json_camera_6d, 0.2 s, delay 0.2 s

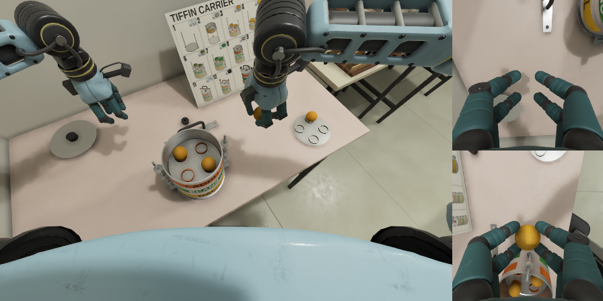R 85 -92 461, 6 31 95, 53 80 -30, 20, tips 19 -18 131, 19 18 130, -19 17 131, -19 -17 131. L -300 -103 517, 0 46 89, 40 81 -42, 18, tips 18 18 131, 19 -17 131, -19 -17 131, -19 17 131. Base. Head 0 63. Camera 575, 0 -45 -89
{"right": {"position": [0.085, -0.092, 0.461], "rotation": [0.848, -0.518, 0.112, 0.526, 0.797, -0.297], "gripper": 0.020, "thumb": [0.019, -0.018, 0.131], "index": [0.019, 0.018, 0.130], "middle": [-0.019, 0.017, 0.131], "ring": [-0.019, -0.017, 0.131]}, "left": {"position": [-0.300, -0.103, 0.517], "rotation": [0.915, -0.359, 0.185, 0.404, 0.814, -0.418], "gripper": 0.018, "thumb": [0.018, 0.018, 0.131], "index": [0.019, -0.017, 0.131], "middle": [-0.019, -0.017, 0.131], "ring": [-0.019, 0.017, 0.131]}, "base": [0.000, 0.000, 0.000], "head": [0.000, 1.098]}

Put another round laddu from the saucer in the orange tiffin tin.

{"right": {"position": [-0.020, -0.081, 0.406], "rotation": [0.541, -0.824, 0.167, 0.837, 0.508, -0.203], "gripper": 0.005, "thumb": [0.019, -0.016, 0.130], "index": [0.019, 0.015, 0.129], "middle": [-0.019, 0.013, 0.129], "ring": [-0.019, -0.013, 0.130]}, "left": {"position": [-0.300, -0.103, 0.517], "rotation": [0.915, -0.360, 0.184, 0.404, 0.814, -0.418], "gripper": 0.018, "thumb": [0.018, 0.018, 0.130], "index": [0.019, -0.017, 0.132], "middle": [-0.019, -0.018, 0.131], "ring": [-0.019, 0.017, 0.131]}, "base": [0.000, 0.000, 0.000], "head": [-0.001, 1.095]}
